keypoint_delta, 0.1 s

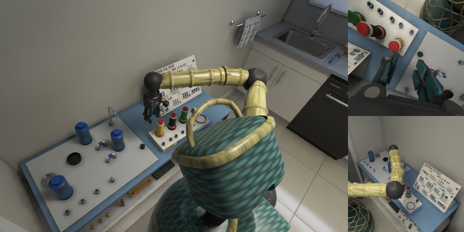R -30 775 698, 0 100 0, -60 0 -80, 46. Camera 986, 8 73 67, 99 -11 0

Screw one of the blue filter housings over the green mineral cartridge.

R454492480498499508503500494
